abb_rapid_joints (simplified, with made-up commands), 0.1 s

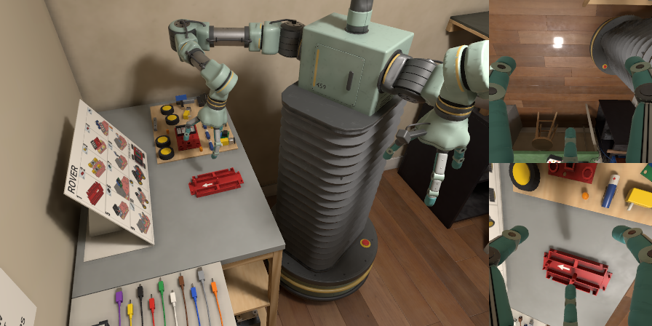R joints 96 51 -101 132 -142 112 93, 419 -264 107, 20 -20 -96, -63 73 -28, 117, tips 0 -67 147, 58 33 147, -57 33 147. L joints 133 72 -101 120 -117 140 -93, 333 369 313, 0 0 -100, 0 -100 0, 142, tips 0 82 147, 71 -41 147, -71 -41 147. Torso joints 329. Base. Camera 976 470 825, -53 -53 -67, -69 72 -2
T_ROB_R: MoveAbsJ [95.7,51.3,-101.4,131.5,-142.2,112.1,93.1], v10, fine, tool0;
T_ROB_R: g_MoveTo 116.9;
T_ROB_R: Set_thumb [0.0,-66.8,146.9];
T_ROB_R: Set_index [57.8,32.9,146.9];
T_ROB_R: Set_middle [-57.1,33.0,146.7];
T_ROB_L: MoveAbsJ [133.0,71.7,-100.8,119.9,-116.8,140.3,-92.6], v10, fine, tool0;
T_ROB_L: g_MoveTo 142.1;
T_ROB_L: Set_thumb [0.0,82.0,146.6];
T_ROB_L: Set_index [71.1,-41.1,146.5];
T_ROB_L: Set_middle [-71.1,-41.0,146.5];
Set_torso [329.3];
Set_base [0.0,0.0,0.0];

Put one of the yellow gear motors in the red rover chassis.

T_ROB_R: MoveAbsJ [95.7,51.4,-101.4,131.5,-142.2,112.0,93.1], v150, fine, tool0;
T_ROB_R: g_MoveTo 117.5;
T_ROB_R: Set_thumb [0.0,-67.3,146.9];
T_ROB_R: Set_index [58.3,33.1,146.2];
T_ROB_R: Set_middle [-57.3,32.9,146.6];
T_ROB_L: MoveAbsJ [133.0,71.6,-100.8,119.9,-116.8,140.2,-92.5], v300, fine, tool0;
Set_base [16.4,34.2,-6.9];
